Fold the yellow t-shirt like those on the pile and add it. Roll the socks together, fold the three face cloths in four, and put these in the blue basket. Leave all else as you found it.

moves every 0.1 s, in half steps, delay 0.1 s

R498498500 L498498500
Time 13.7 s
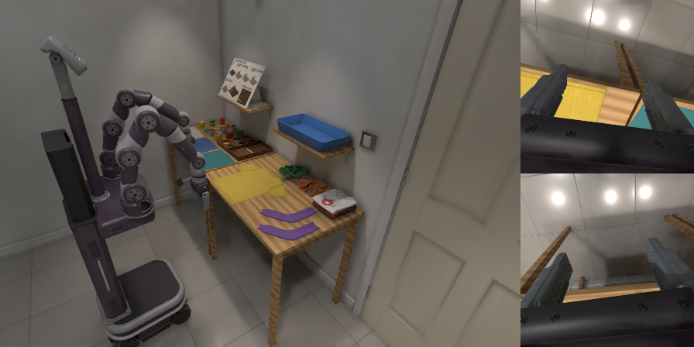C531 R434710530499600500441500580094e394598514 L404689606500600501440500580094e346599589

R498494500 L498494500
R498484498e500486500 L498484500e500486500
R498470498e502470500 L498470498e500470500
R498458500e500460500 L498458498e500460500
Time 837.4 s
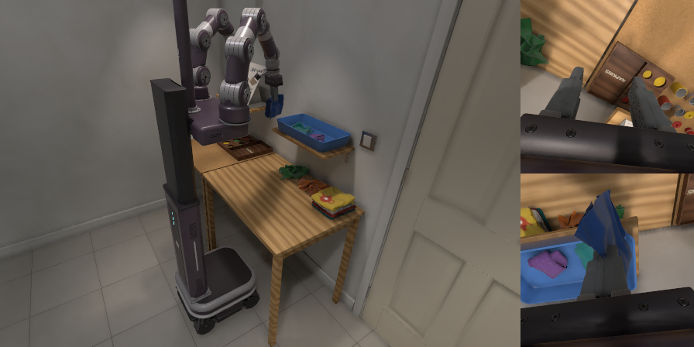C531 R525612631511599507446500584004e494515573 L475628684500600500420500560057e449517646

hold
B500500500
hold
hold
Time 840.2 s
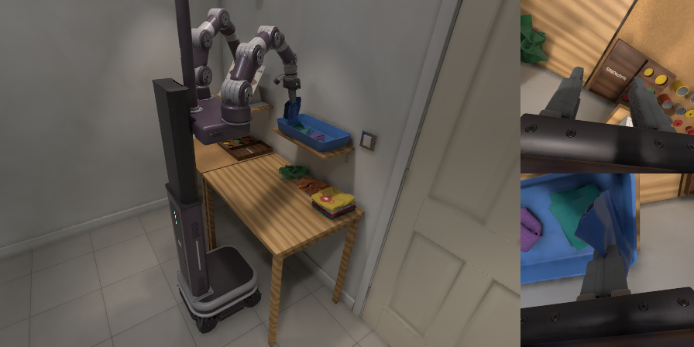C531 R551621648515598510446500584004e511533589 L476628685500600500420500560057e451517648

R512556497
R507556489500500500500
R508556483498500502500
R516552476
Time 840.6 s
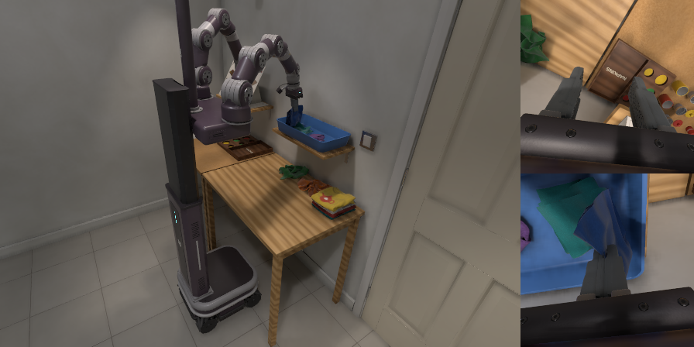C531 R555633649515598509446500584004e514541592 L476628685500600500420500560057e451517648

R521546468500500504500
R522544460498500504500
R524540457498500502500
R524538455498500502500
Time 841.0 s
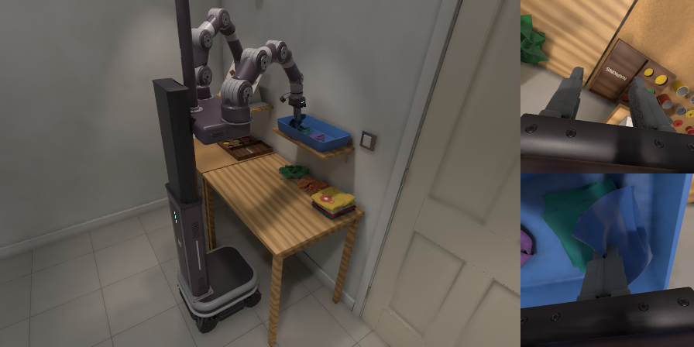C531 R559645643512599508446500584004e519547592 L476628685500600500420500560057e451517648

R522536460498500502500
R517528468
R512516479
R505508487
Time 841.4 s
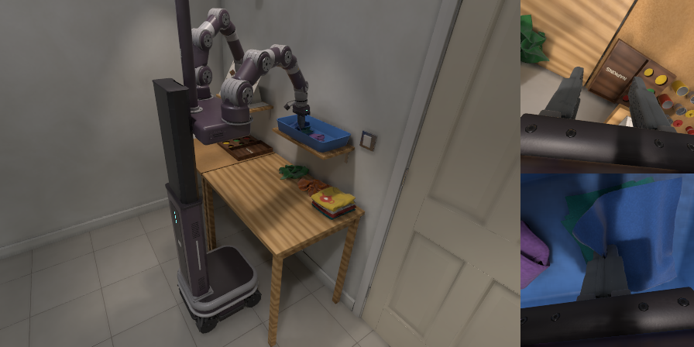C531 R564652635511599507446500584004e524550590 L476628685500600500420500560057e451517648

hold
hold
hold
hold
R505498489500500502517
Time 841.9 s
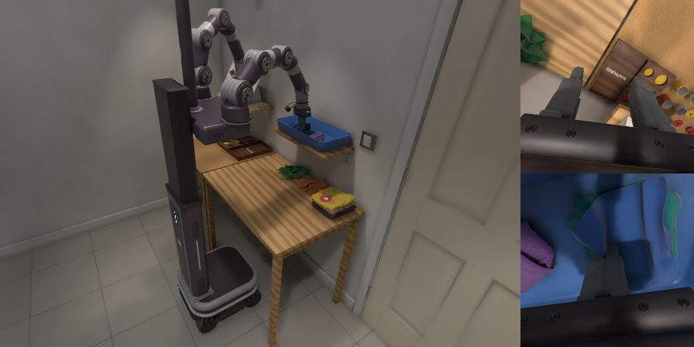C531 R565654634511599507446500584004e524551589 L476628685500600500420500560057e451517648

R508498483498502502519
R507498485
R505500489
R507500485
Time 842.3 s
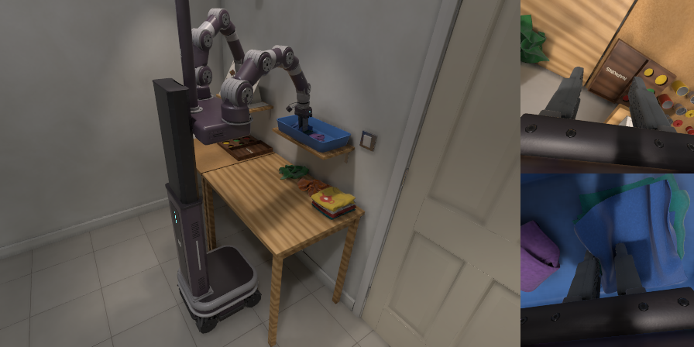C531 R566654632510599506447500585023e526551588 L476628685500600500420500560057e451517648

R510498479
R512492477
R510488479500500500503
R507482487
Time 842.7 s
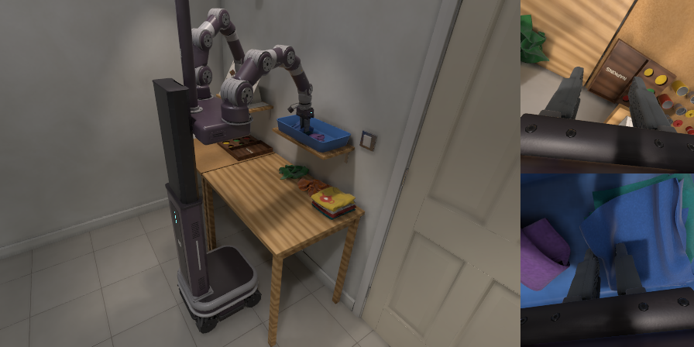C531 R568653628510599506447500585023e527550586 L476628685500600500420500560057e451517648

R501474494502500498507
R496456498
R492442499502500498508
R490438499502500498500
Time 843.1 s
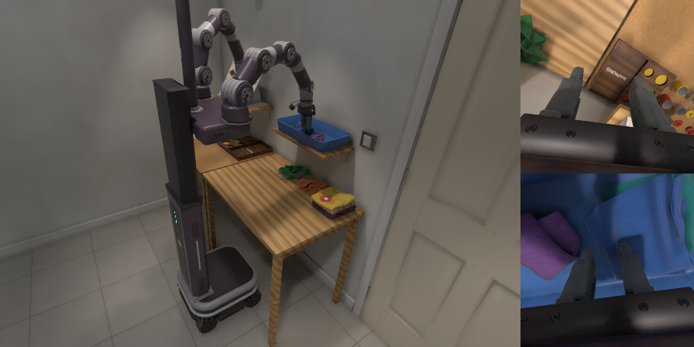C531 R569648627511599507447500585033e526545584 L476628685500600500420500560057e451517648

R484440498502500498508
R476442498502500496500
R472446497502500496503
R474460497
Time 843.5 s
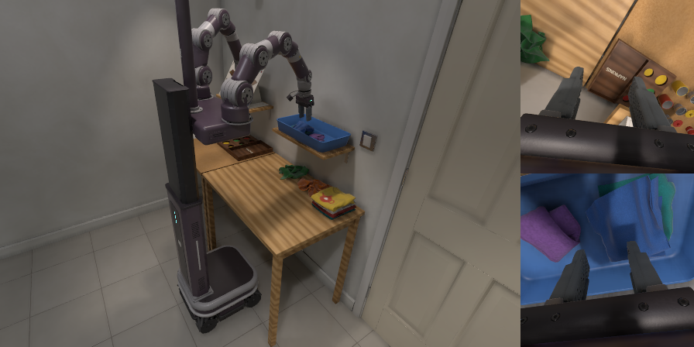C531 R565635627514599509447500585049e521535581 L476628685500600500420500560057e451517648

R482474498
R492488497
R498496498
hold
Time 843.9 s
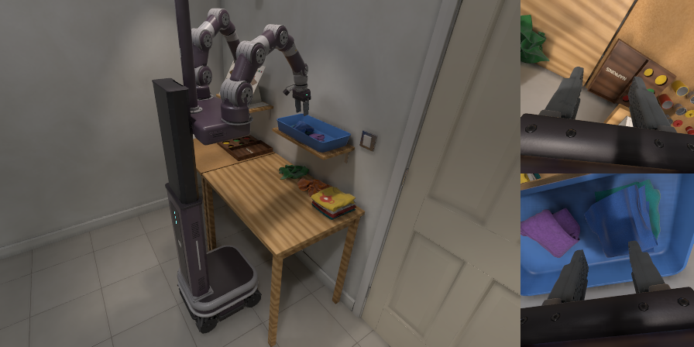C531 R561629627514599509447500585052e517530579 L476628685500600500420500560057e451517648

hold
hold
hold
R497496494
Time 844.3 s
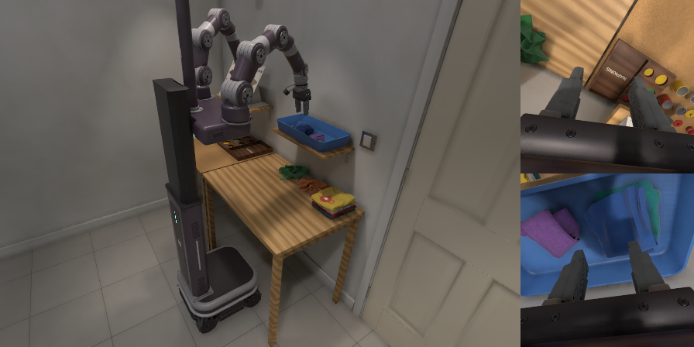C531 R562629627514599509447500585052e517530580 L476628685500600500420500560057e451517648

hold
R498498496
hold
hold
R496496496500496500500 L499498494500506500500
